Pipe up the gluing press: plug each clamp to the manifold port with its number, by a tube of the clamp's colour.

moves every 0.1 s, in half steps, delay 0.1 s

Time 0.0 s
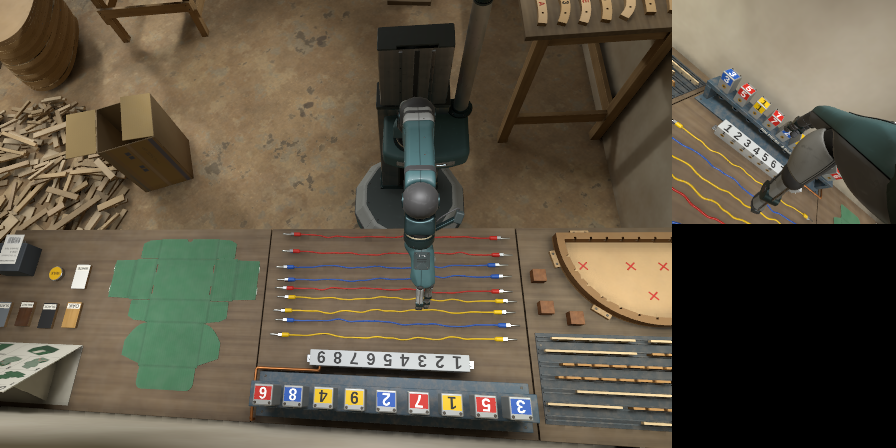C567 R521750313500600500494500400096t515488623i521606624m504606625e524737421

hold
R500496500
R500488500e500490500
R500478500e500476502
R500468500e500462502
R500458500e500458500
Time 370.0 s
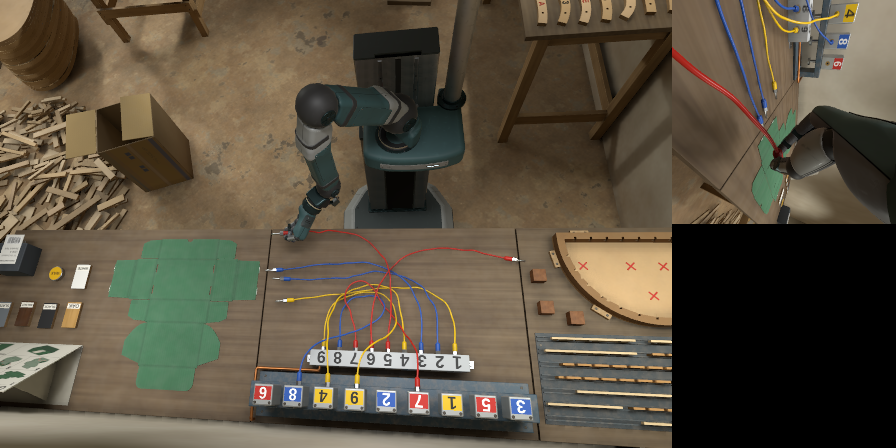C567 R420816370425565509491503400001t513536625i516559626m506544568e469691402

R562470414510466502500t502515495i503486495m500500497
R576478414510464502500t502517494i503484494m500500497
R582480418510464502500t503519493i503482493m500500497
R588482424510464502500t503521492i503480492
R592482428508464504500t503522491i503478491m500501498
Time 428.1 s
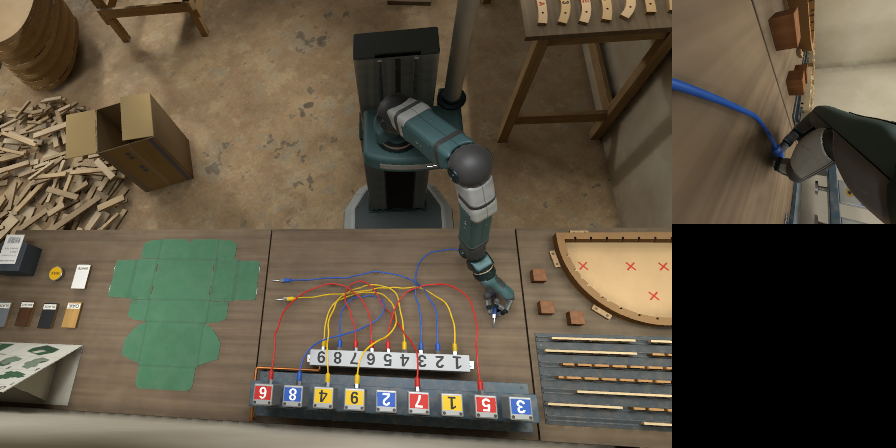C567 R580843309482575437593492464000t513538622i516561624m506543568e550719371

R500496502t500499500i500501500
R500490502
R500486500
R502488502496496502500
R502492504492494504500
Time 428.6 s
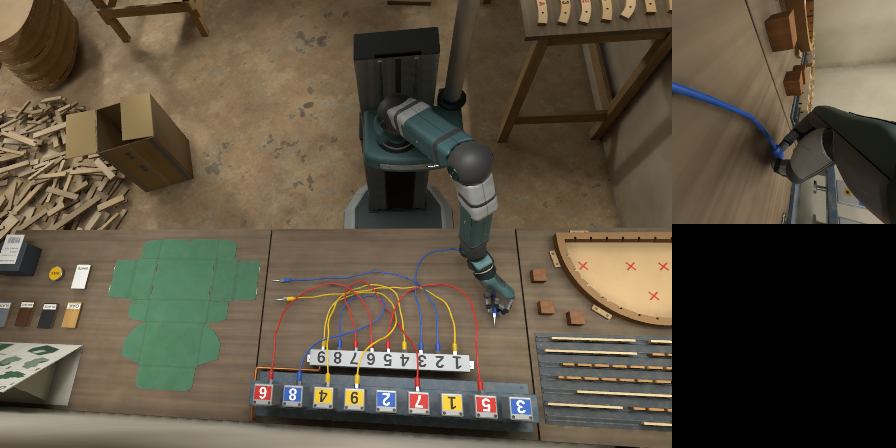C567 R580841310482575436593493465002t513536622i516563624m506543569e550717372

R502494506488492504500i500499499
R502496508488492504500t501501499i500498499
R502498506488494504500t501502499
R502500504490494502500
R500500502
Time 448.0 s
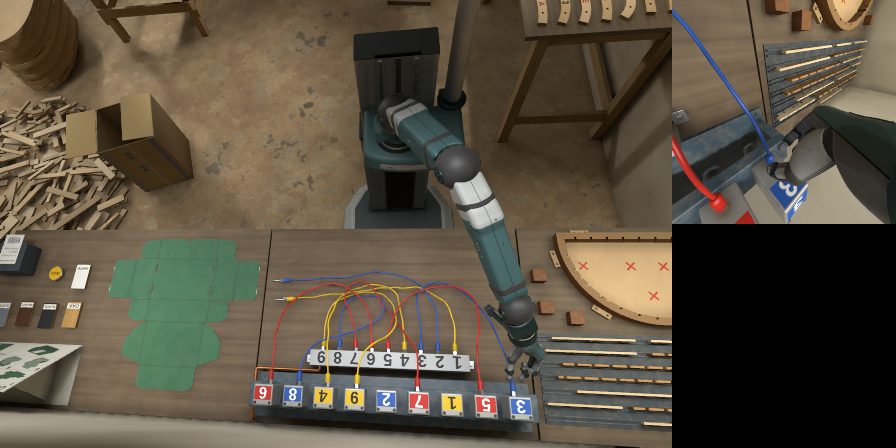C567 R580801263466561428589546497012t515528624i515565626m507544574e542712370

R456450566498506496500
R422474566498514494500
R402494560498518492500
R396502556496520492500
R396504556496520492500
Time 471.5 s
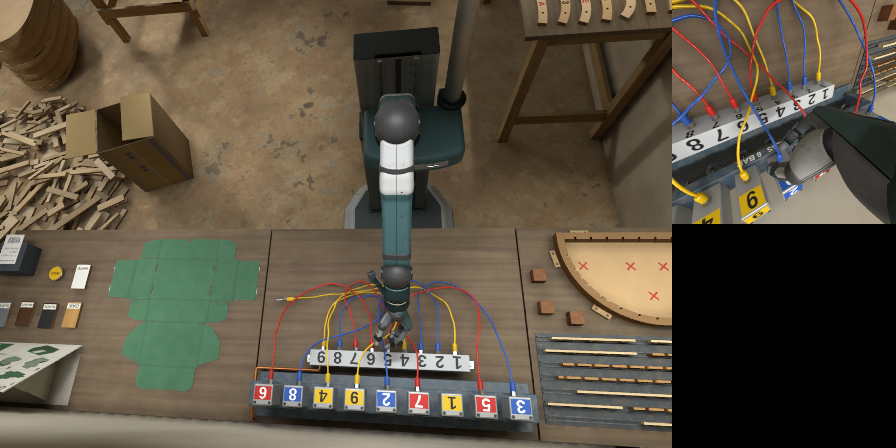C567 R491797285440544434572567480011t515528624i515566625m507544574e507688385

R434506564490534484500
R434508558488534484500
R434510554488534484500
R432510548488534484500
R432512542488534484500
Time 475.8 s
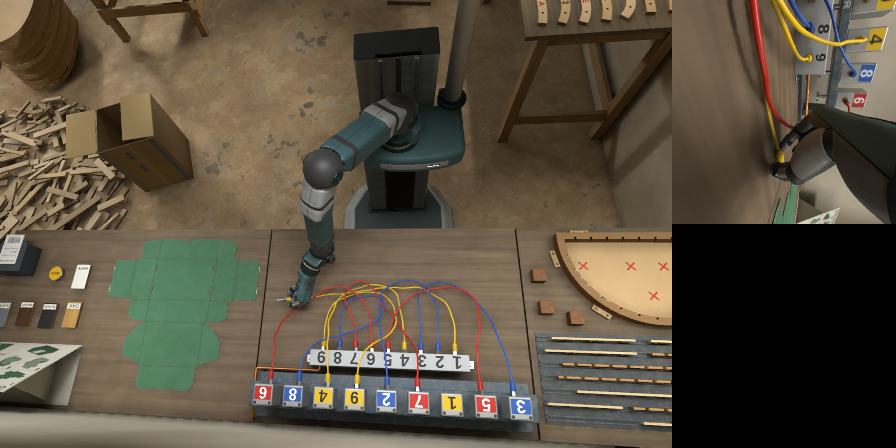C567 R418843324429569490507493401008t511531624i515564626m507544574e464721376

Rt504506500i501493500
Rt504507500i501492500
Rt504508499i501491499
Rt504503500i501491499
Rt504510497i502486496
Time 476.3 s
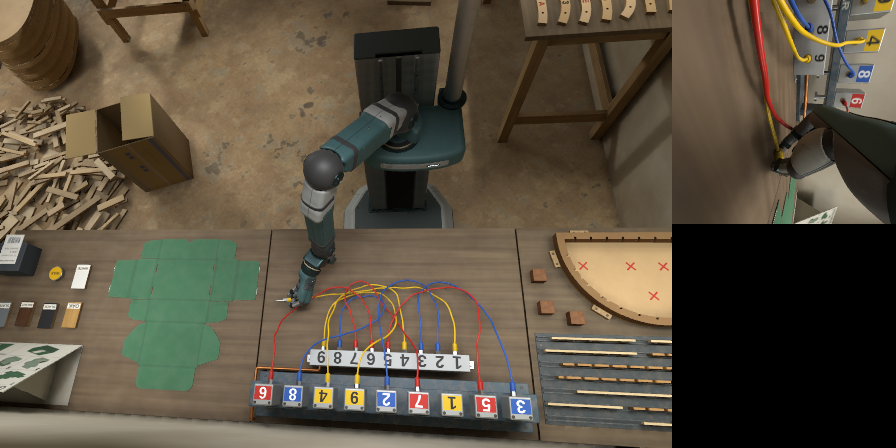C567 R418843323428569489507491401003t511534625i515561627m507544574e464722375

R498520502t505519494i504479492m500500497
R498506506t506525491i505473489
R500488516i505473489m500500497
R506470538506502498500m500500497
R514458562504504500500t505520493i504476491m500500497
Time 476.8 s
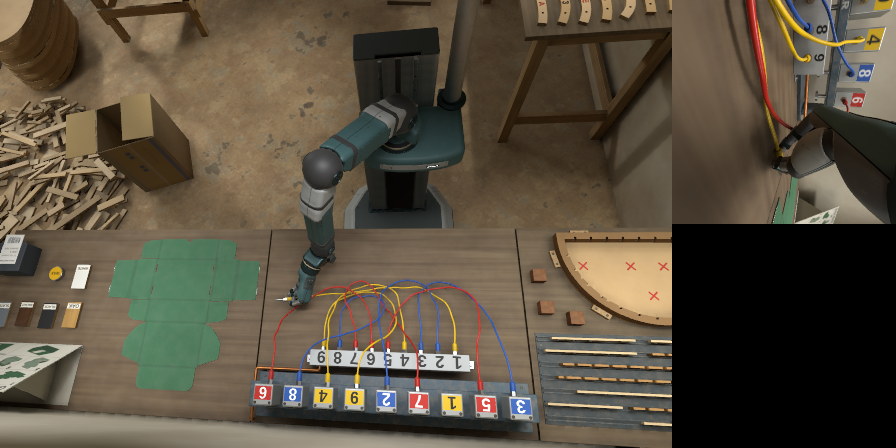C567 R418841326429570491506493400000t511537624i516559627m507544570e465718377

R522470588504506500500t505513496i503483494m500500497
R524486604504508502500i503484494m500500497
R526496610504510502500t505515495i503482493m500500497
R528496612506510502500t505518494i502480493m500500497
R538488608508506502500t505520493i502478492m500500497
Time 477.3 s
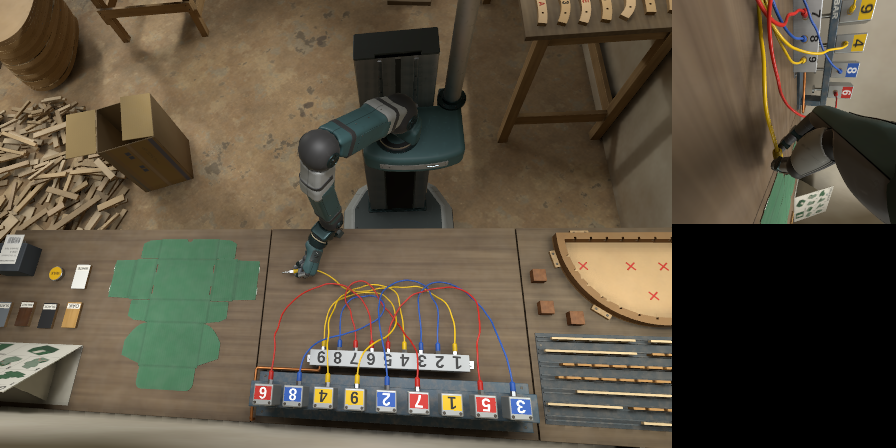C567 R425837352428569497500496400000t512536625i517559627m507544565e463710385

R548476592510500504500t505522492i503476490
R546456542514490504500t506524491i505474489m500501498
R538440486518478506500
R540434446520470506500t506524491
R548434432518466506500t505518494i504481493
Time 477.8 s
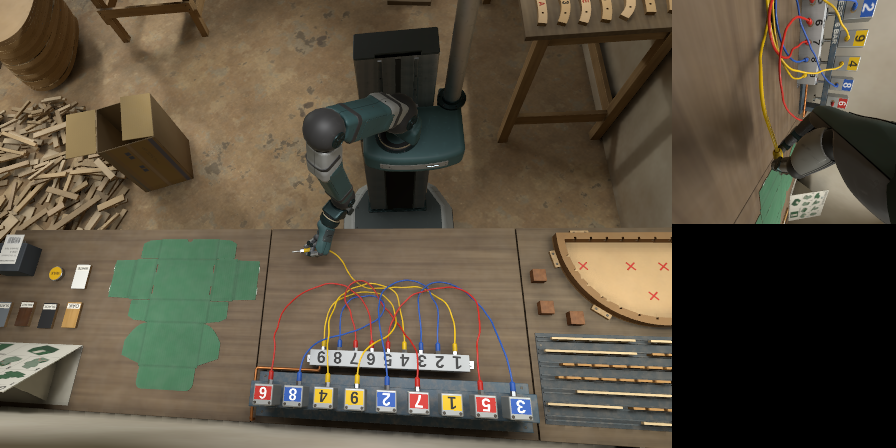C567 R436825358425566497512509401001t511536625i516558627m507545563e472696391

R560436428516464506500t504512496i502486495
R568438432516464506500t504515495i502484494
R578440436514464506500t504517495i501482493
R582444442514464506500t505520493i503480492
R590450448512462506500t506522492i504478491
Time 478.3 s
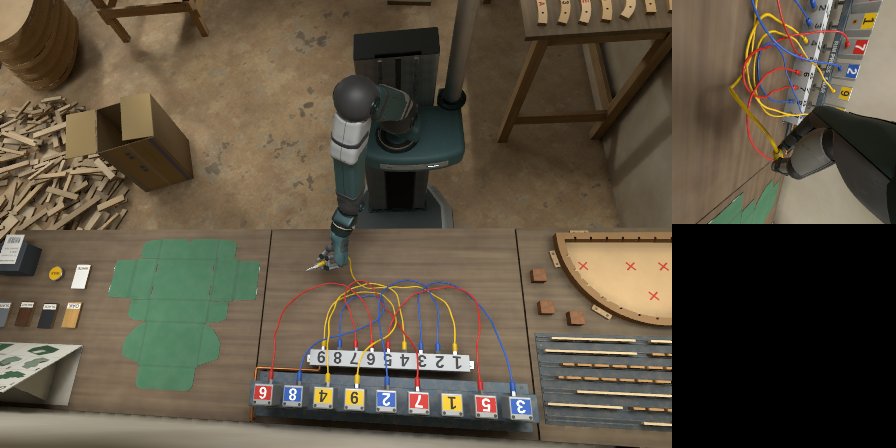C567 R454809341425563482541524412001t511535625i516558626m507545563e492682399

R594456454512462508500t506524491i504476490
R598460460510462508500t506525491
R600464466510462508500i503475489
R602470472510462508500
R604474478510462508500t510522492
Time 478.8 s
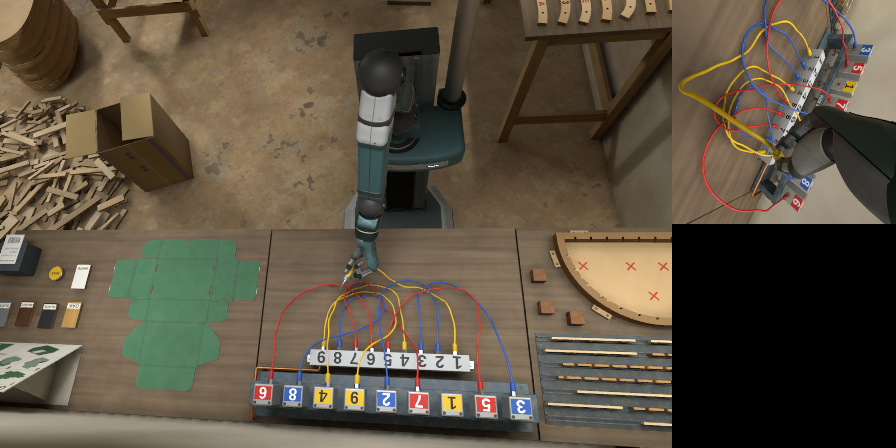C567 R478799331429560463565536433000t507538624i518557627m507545563e505676407

R604478484510462508500
R604482490508462508500
R602490494508462508500t513522492
R598496494508464508500
R592500476508464510500
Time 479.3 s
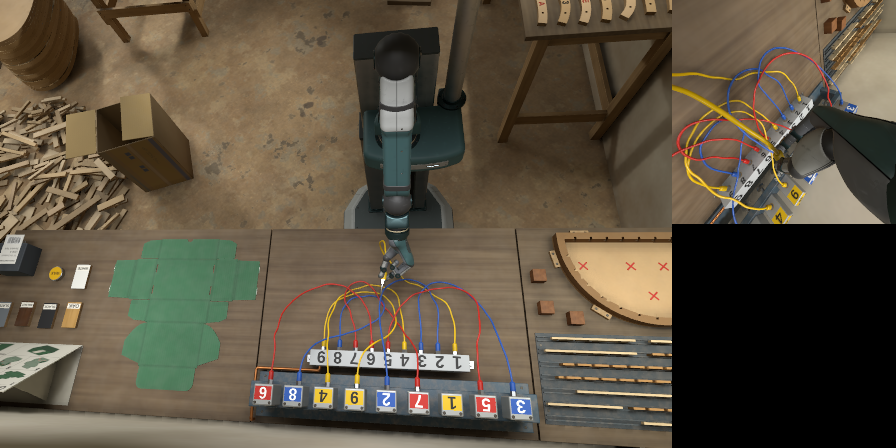C567 R503795328439558446580546460000t508537624i518557627m507545563e512674413

R586504454508466510500
R582510432508470510500
R578512418506472510500
R578510412506474510500
R576510408504476508500
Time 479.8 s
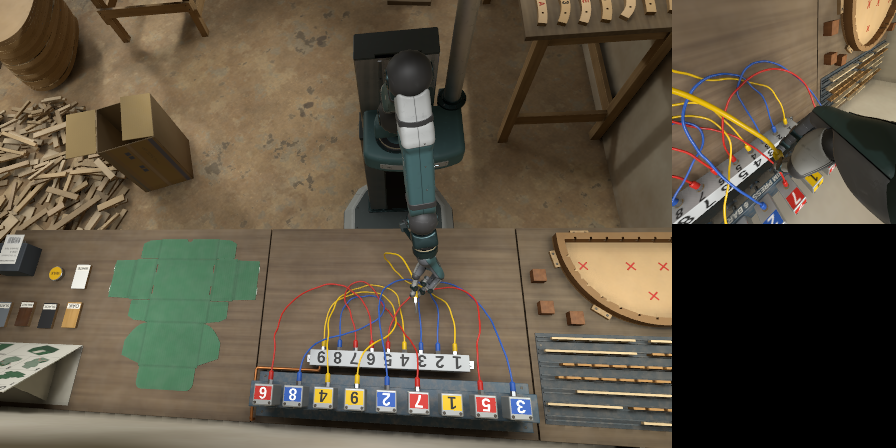C567 R523797311450557435582555486000t509537624i518557627m507545563e518679400

R570514406504480508500t513523491
R562520404504482506500
R550528402502488504500
R536534402500494502500
R522534408
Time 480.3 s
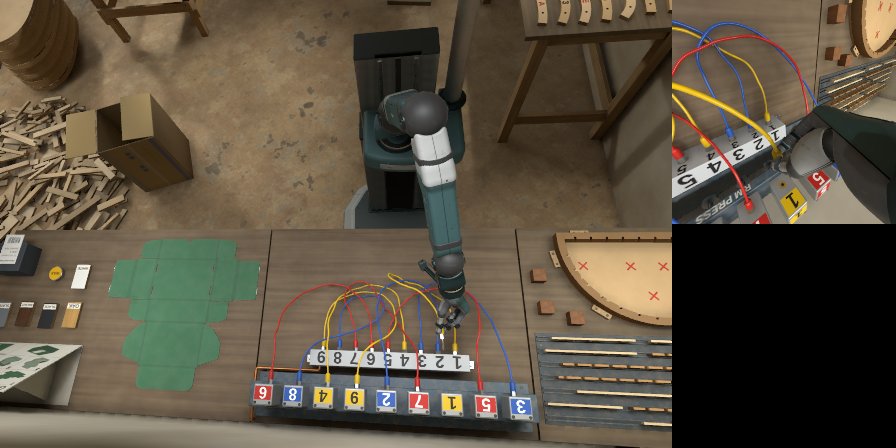C567 R537802286456557430580560498001t513536625i517558627m507545563e524692382

R514528418
R506522432498502500500t507525491i503476490
R502516444
R498510460
R498506472
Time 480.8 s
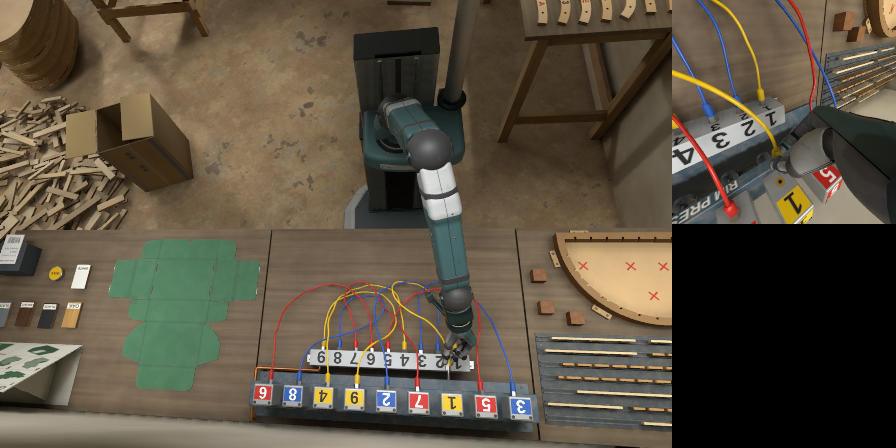C567 R539808269455556431580560497001t515535625i516558627m507545563e526704371

Rt504522492i504478491
R500500496t503515495i503484495
Rt502513496i502486496
R500500500i502486495
Rt502513496
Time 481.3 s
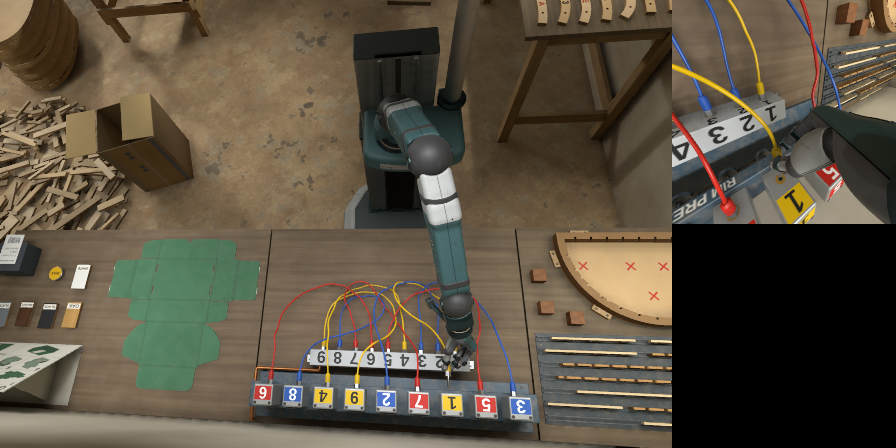C567 R539808267455556430580560497002t515535625i515559627m507545563e526705370

Rt502513496
hold
hold
hold
R500500496t501514496
R500502492
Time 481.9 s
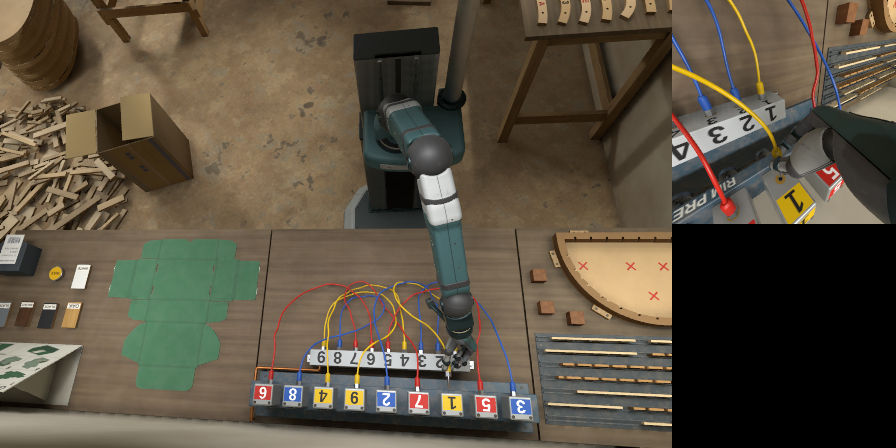C567 R539808267455556430580560497002t514535625i516558627m507545563e526705370

R500504490500502500500
R498502492
hold
R500500500500500500500
hold
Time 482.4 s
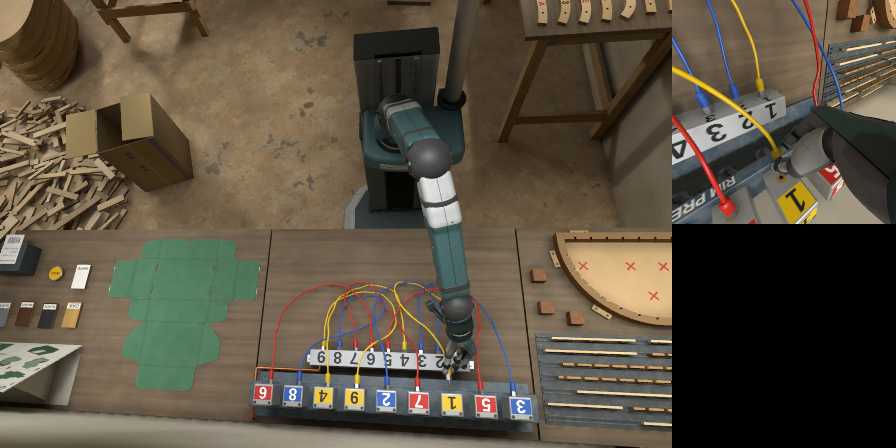C567 R538809265455556431580560496002t512535625i516558626m507545563e526707369

hold
hold
Rt501514496
hold
hold
hold
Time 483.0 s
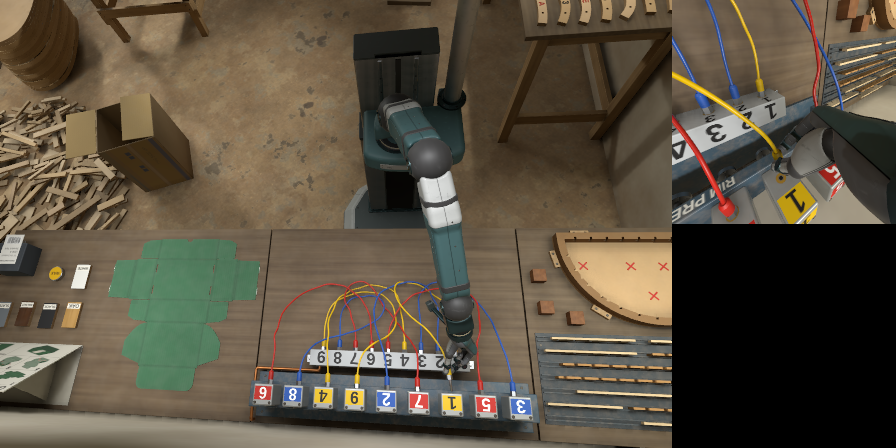C567 R539809265455556431580560496001t510535625i516558626m507545563e526707369

hold
R494498500
R490496500500502500500
R486496500
R488496500500502500500
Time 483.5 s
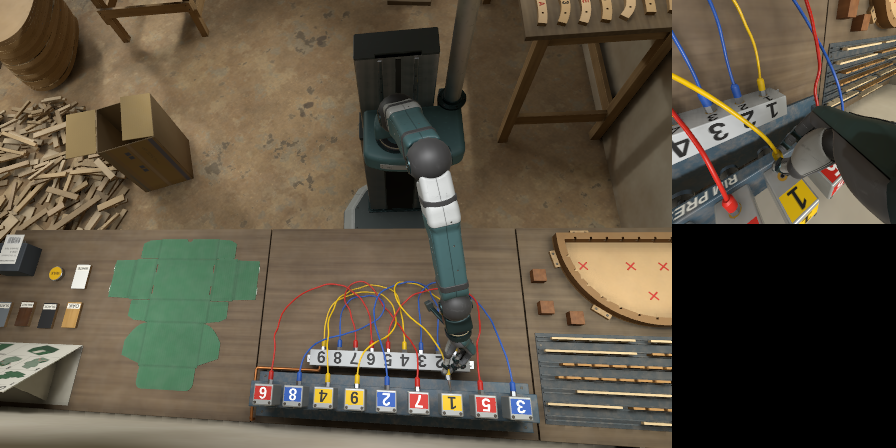C567 R537808265454556431580560496001t510535625i516558626m507545563e526706369

hold
hold
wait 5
R498494500
R498490500
R498492498
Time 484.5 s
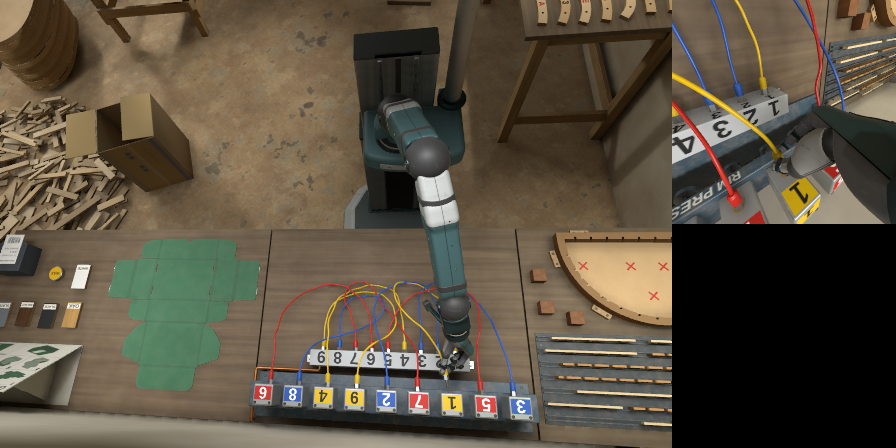C567 R536807265454556431580560495001t510535625i516558626m507545563e525706370

R500498498
R500502496
R500504496
R500506496
R500506496
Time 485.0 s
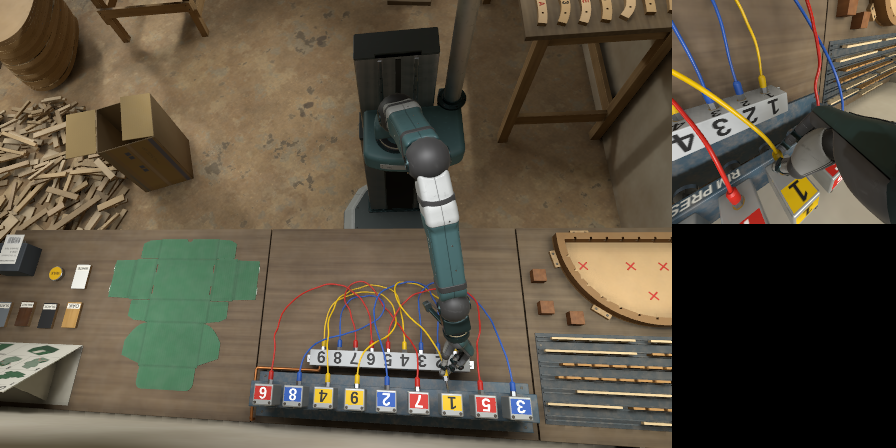C567 R536808265454556431580560495001t510535625i516558626m507545563e525706369

R500504496t505514496
R500504496
hold
R500502496
R502500496
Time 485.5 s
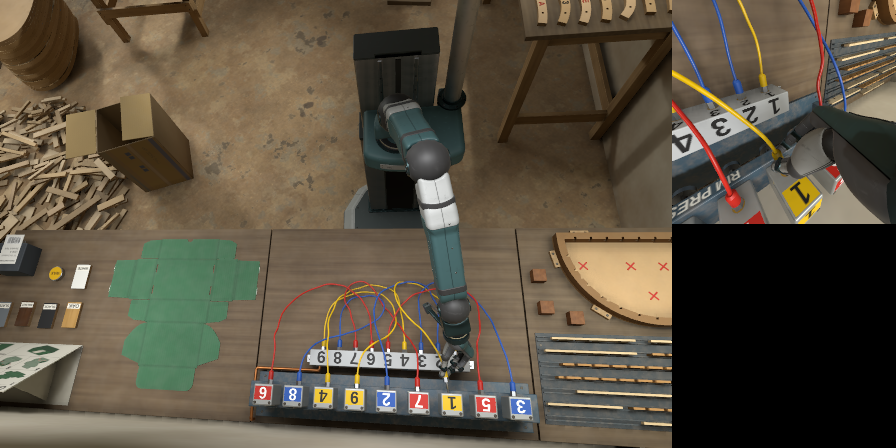C567 R536808264454556431580560495001t511535625i516558626m507545563e525708368

R506500496
R506498498
R506498498
R506498498
R506500498
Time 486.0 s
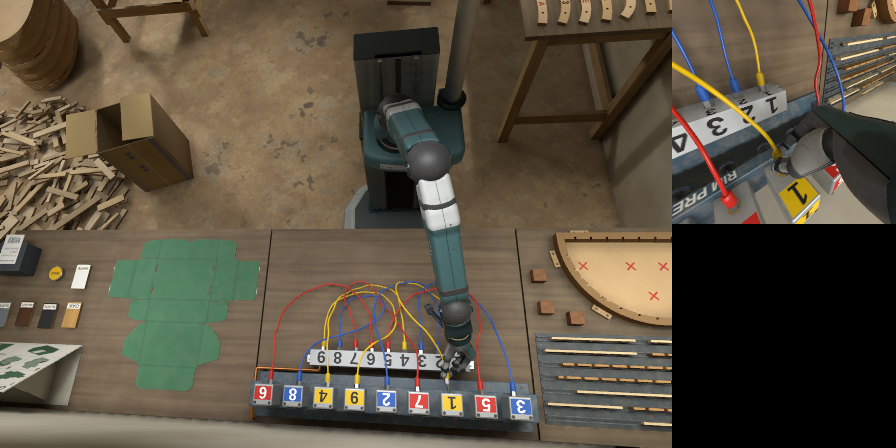C567 R537808263454556431580560495002t511535625i516558626m507545563e526708368

R504500496
hold
R502500498500498500500t502514496
hold
hold
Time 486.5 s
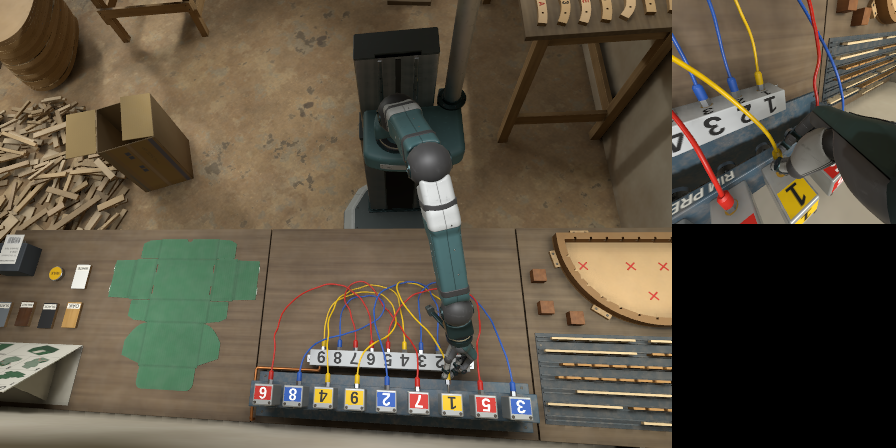C567 R538808262454556431580560496002t512535625i516558626m507545563e526709368

hold
hold
R500498496500500500500t501517494i503484494
R500498492t501518494i503483494
R500498488
R500498486t502520493i503480493
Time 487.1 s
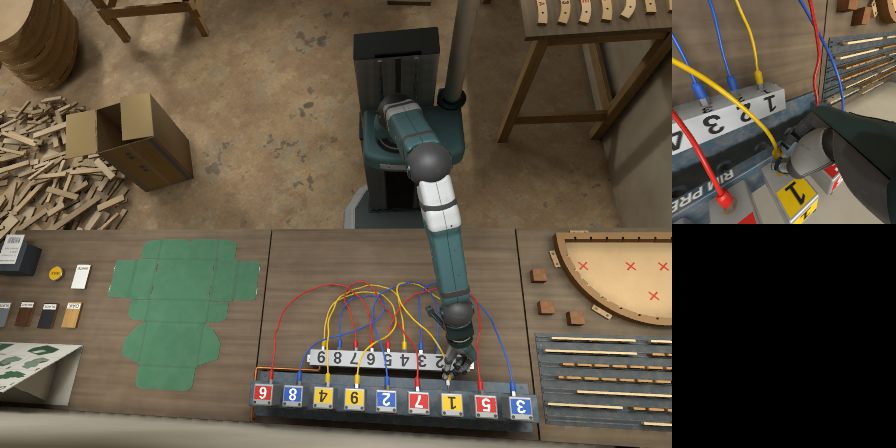C567 R538808261454556431580560496001t511535625i516558626m507545563e526709367

R498498484500502500500t503523492i504477491
R498500484t503525490i504474489
R498498484t503527489i505471487
R498498486t504530487i506469485
Rt504531487i505468484
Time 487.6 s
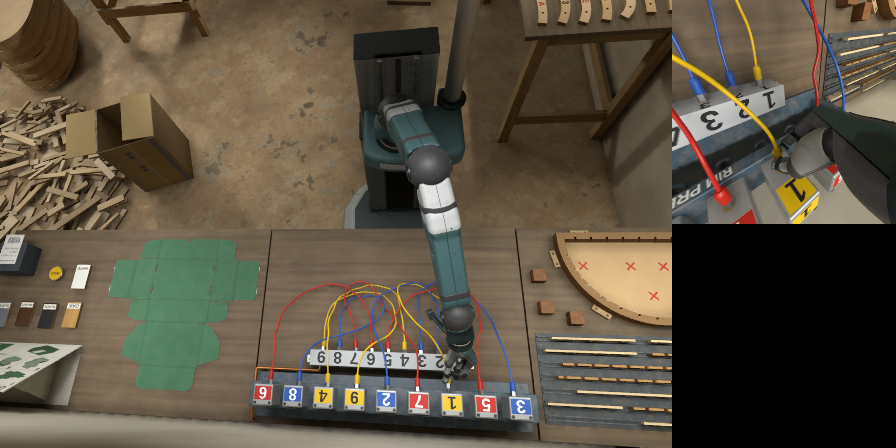C567 R538808260454557432580560496000t512537624i517558627m507545563e526711366

hold
R500500494
R502500496
R502500496
R500500496
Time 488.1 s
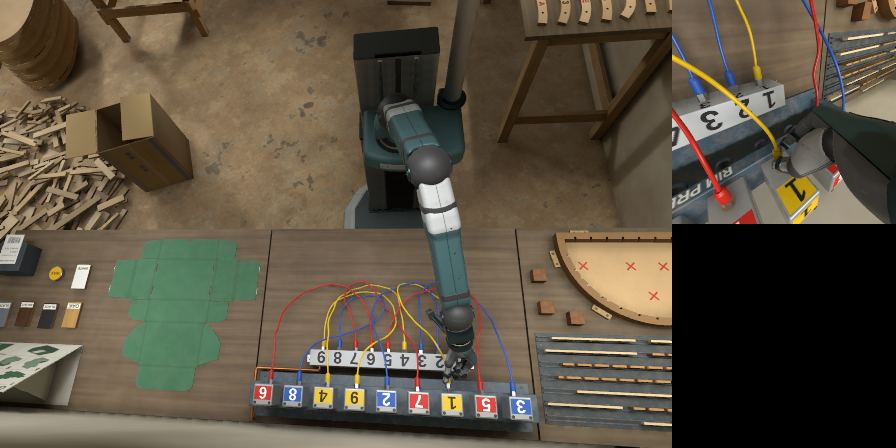C567 R538808260454556432580560495000t511537624i517558627m507545563e526711366

R500500496
R502500496
Rt503523491i503475489
R500500498500500500500t501508498i501491498
R500500500t500499500i500501500
Rt500497500i500503500
R500502502t500495500i500504499
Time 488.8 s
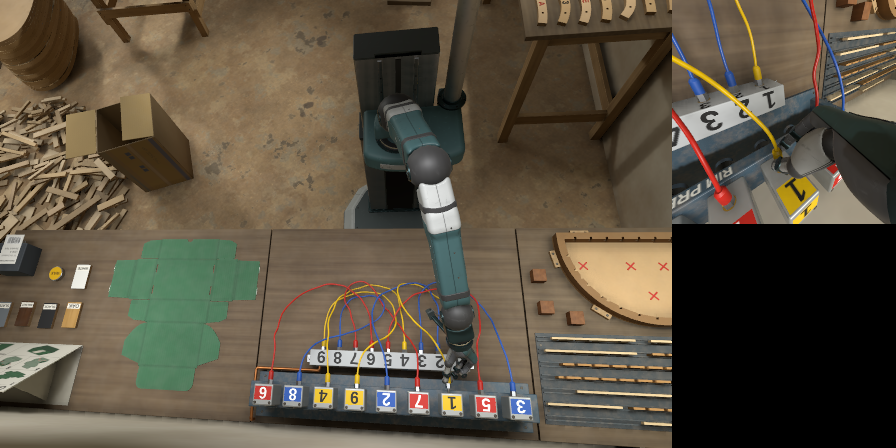C567 R538808260454556431580560495003t511535625i517561627m507545563e526710367

R500502512t502492499i498507498m500499505
R500502522500498500500t503494499i498505498m500498507
R502502526498496502500t503497500i498502499m500499508
R500502522t502500500
R498502514i500498500m499500505
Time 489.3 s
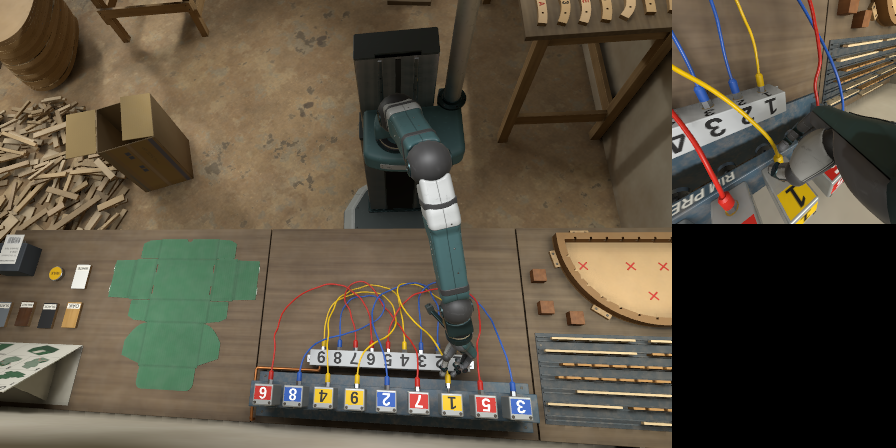C567 R538808264455555430580560496011t514528624i515566625m507543571e526707369

Rt501501500m499500502
Rm500500502
Rm500500501
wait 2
Rt500504500i500496500
hold
R500498500t500504500i500496500
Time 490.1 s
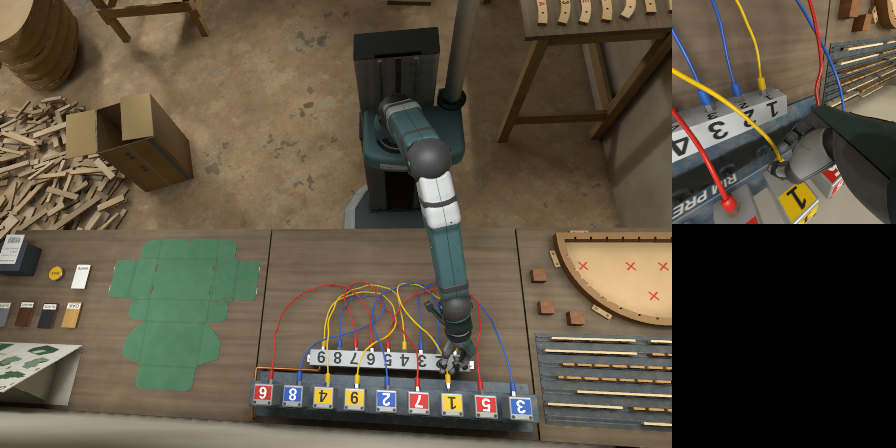C567 R538809265455555430580560496006t515532624i516562625m506543574e526707369

Rt500504500i500496500
Rt500504500i500496500
Rt500504500i501495500
Rt500504500i501495500
Rt500504500i501495500
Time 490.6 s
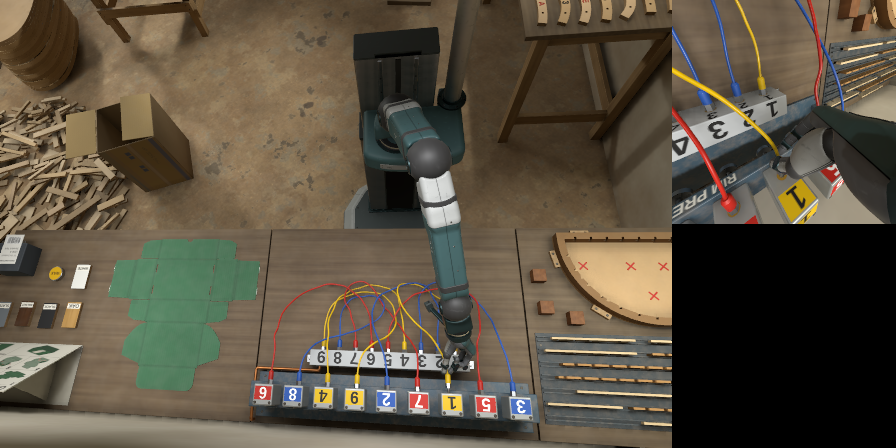C567 R538808265455555430580560496000t515537624i516556626m506543574e526707369

Rt500504500i501495500
Rt500505500i501494499
Rt500507499i501493498
Rt500507498i501492498
R500502498t501516494i502482494m500500498
Rt502525489i504473488m500500497
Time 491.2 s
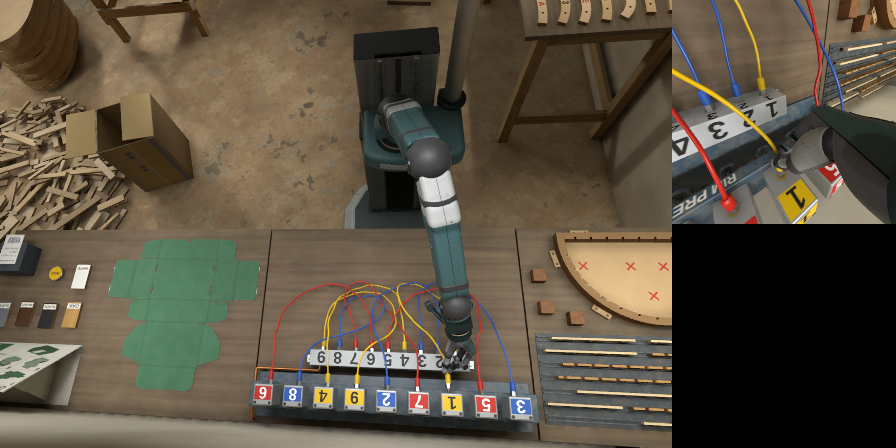C567 R538808265455555430580560496000t515538625i517554626m506543574e526707369

Rt503529487i506471486m500500497
R500500498m500500497
Rm500500497
Rm500500497
Rm500500497
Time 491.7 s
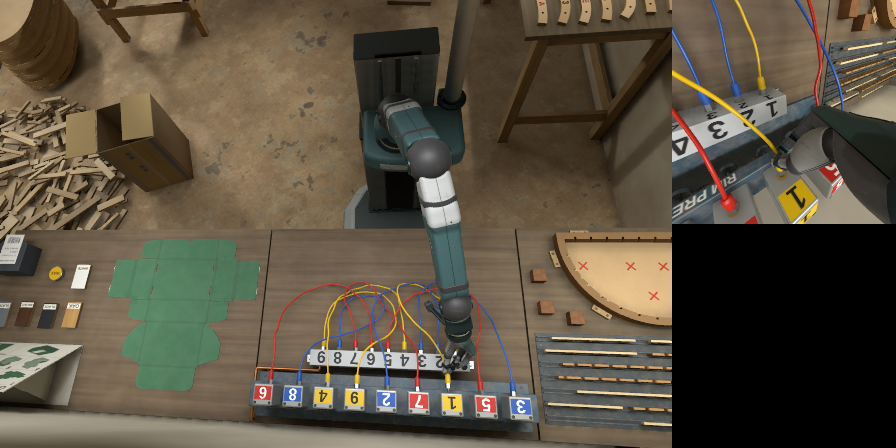C567 R538808265455555430580560496000t516539625i516553626m506543569e526707369

R500500498m500500497
R500500494m500500497
R498500488m500500497
R496498480m500501498
R496498474m500501498
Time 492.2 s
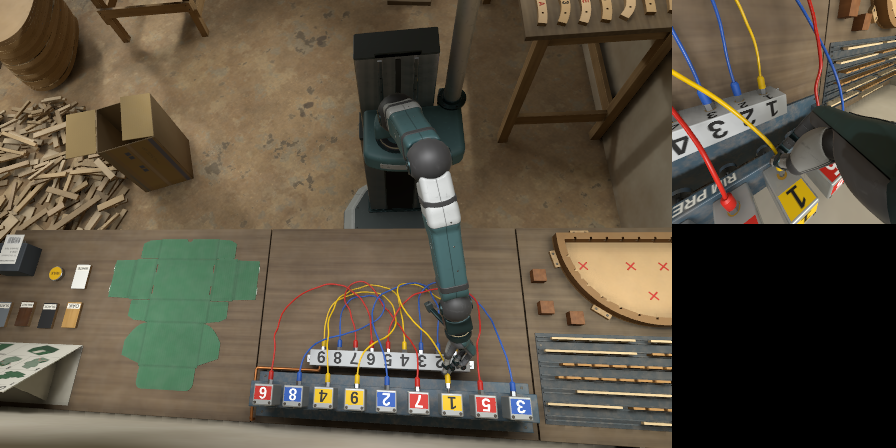C567 R537808264454556430580561496000t516539625i516553626m506543564e526708368

R496498468m500501499
R498498462498502500500
R498498460
R494498468
R494496474
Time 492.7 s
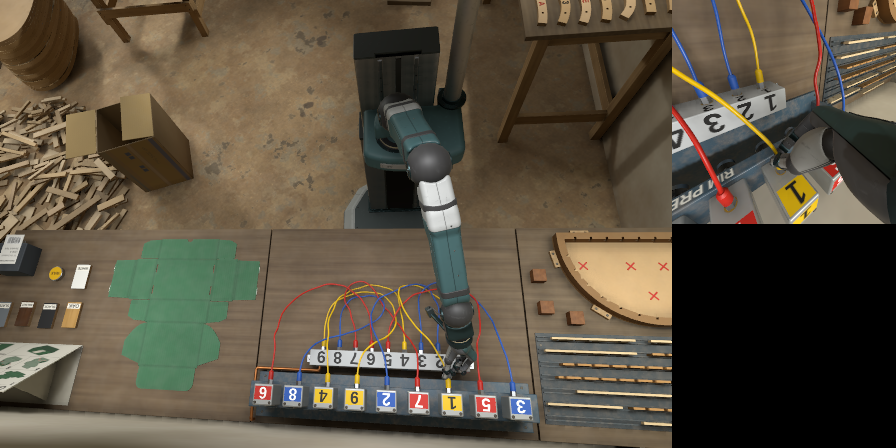C567 R538808261454556431580560496000t516539625i517553626m506545563e526710367

hold
R494500472
hold
R494500478
R496500486
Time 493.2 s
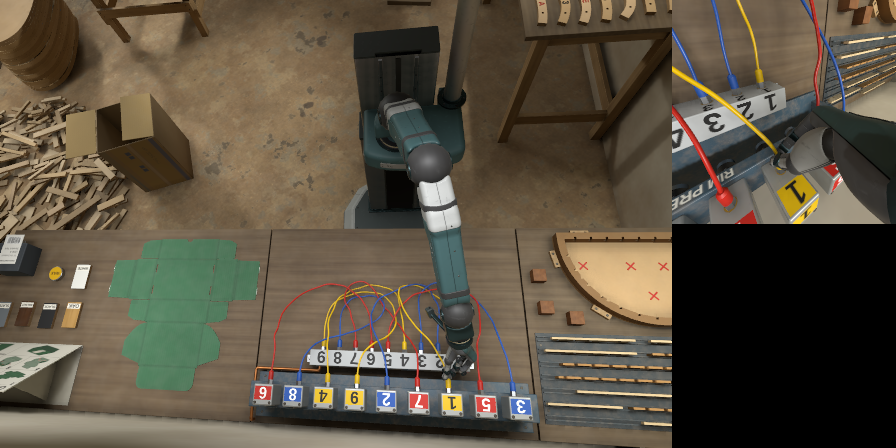C567 R537808261454556431579561496000t516539625i517553626m506545563e526710367

R498502492498500500500
R500502498
R500502498498498500500
R500502498
R500502496
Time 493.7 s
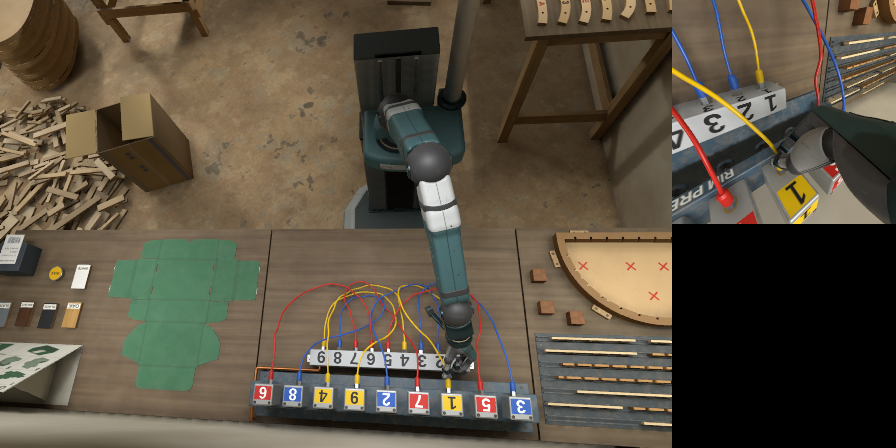C567 R538808262454555430580560496000t516539625i516553626m506545563e526709367

R500502496
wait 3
Rt502523490i505477489m500500501
Rt500505497i501495497m500499505
Rt499486499i499515499m500498508
Rt499480500i499520499m500499506
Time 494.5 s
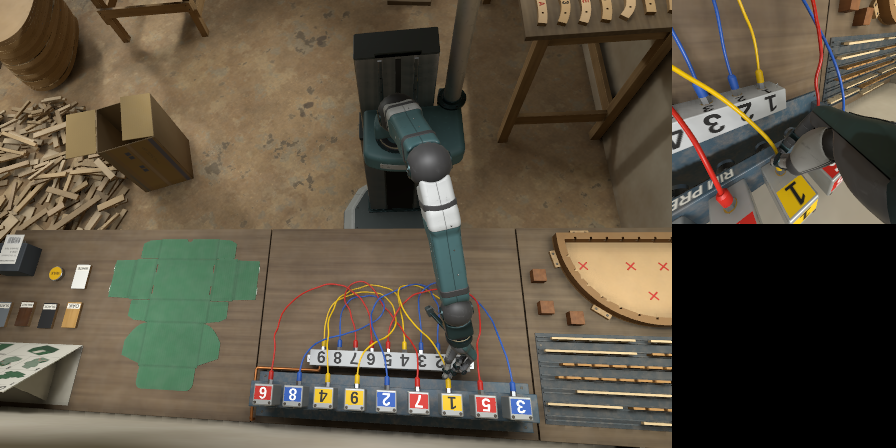C567 R538808262454555430580560496000t516539624i516554626m506544566e526709367

Rt500478500i499523499
Rt500489500i499512500m500500502
Ri500503500m500500504
hold
Rt500501500m500501502
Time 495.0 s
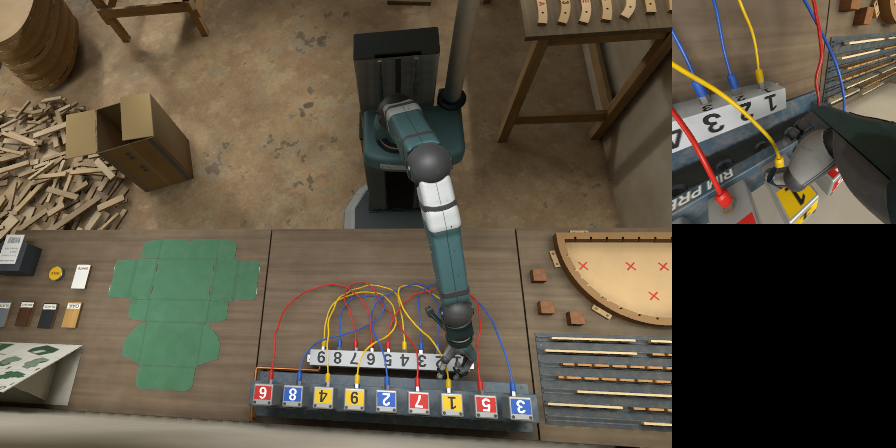C567 R538808261455555430580560496025t515518624i515575625m506543573e526709367

hold
R508488504
R518470508500498500500
R526450526500494500500
R526438548500494500500
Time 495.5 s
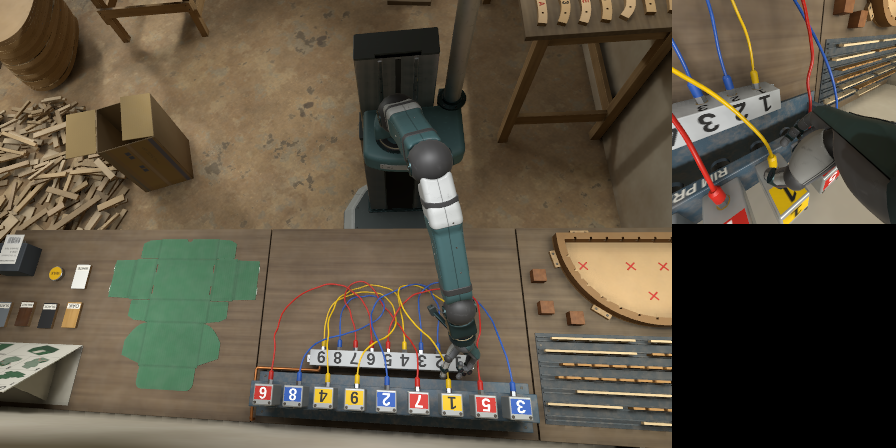C567 R541803264456555429580560498025t515519624i515575625m506544574e527705370

R528444570500492500500
R532466588500490500500
R538488598502490500500
R540500602502488500500
R542502602502488500500
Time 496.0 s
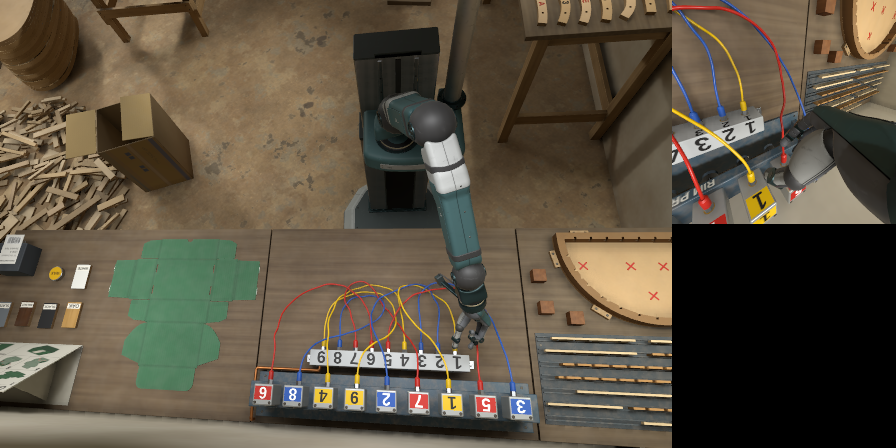C567 R550795285462555426579561504025t515519624i515575625m506544574e528690385

R542502602500486500500
R542500602500486500500
R542498602500484500500
R544492602502484500500
R544490602502482500500
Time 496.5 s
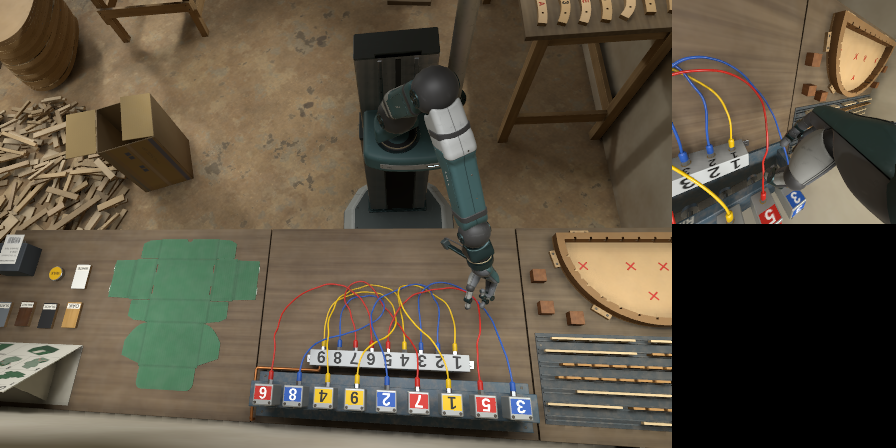C567 R561795311473555421578561515025t515519624i515575625m506544574e529681400

R542488602502482500500
R542488600500480500500
R542486600502480500500
R542486598502480500500
R540484592502480500500
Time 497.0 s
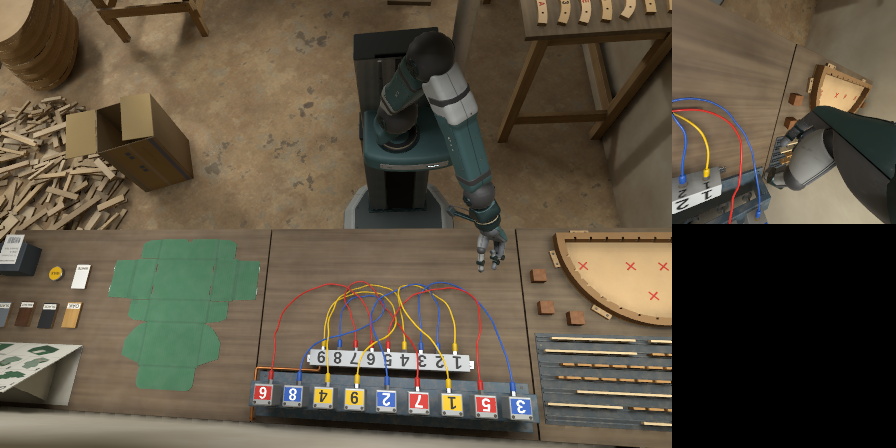C567 R571792337486555418574561528025t515519624i515575625m506544574e527675416

R536486582500480500500
R532488570500482500500
R528492558500484500500
R522492546500488500500
R516496536502492500500
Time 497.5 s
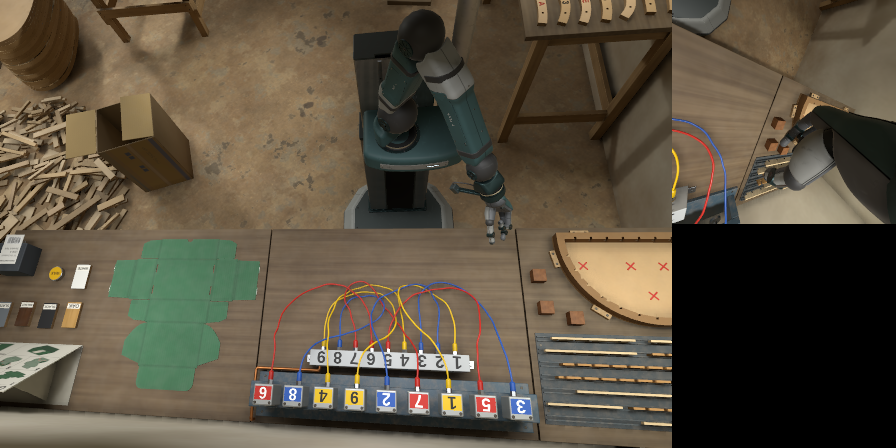C567 R578789354499555417569561539025t515519624i515575625m506544574e523672425

R510496522502496500500
R506500510500498500500
hold
hold
hold
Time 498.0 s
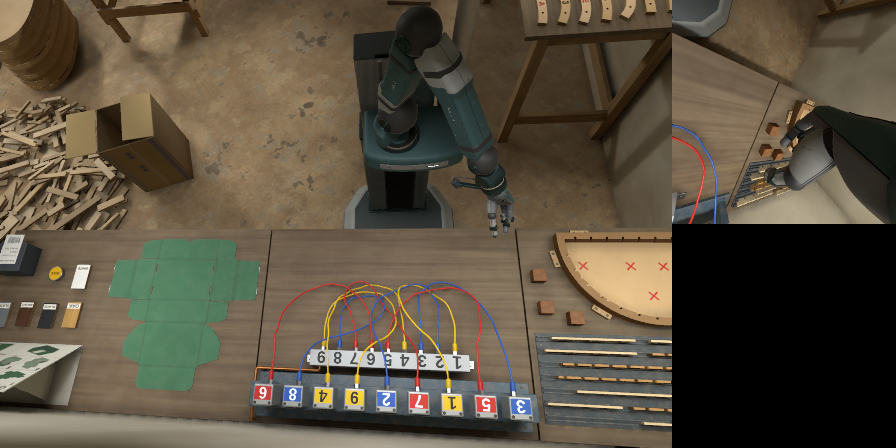C567 R580789356501555417569560541025t515519624i515575625m506544574e523672427

hold
hold
hold
hold
hold
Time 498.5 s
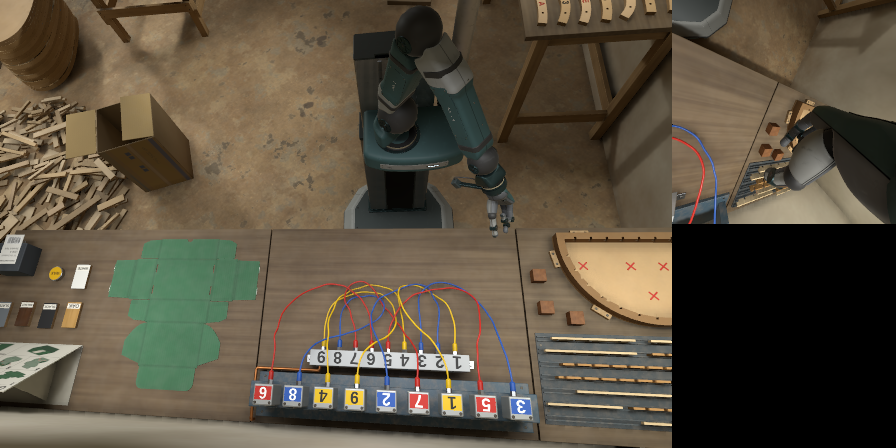C567 R580789356501555417569560541025t515519624i515575625m506544574e523672427

hold
hold
hold
hold
hold
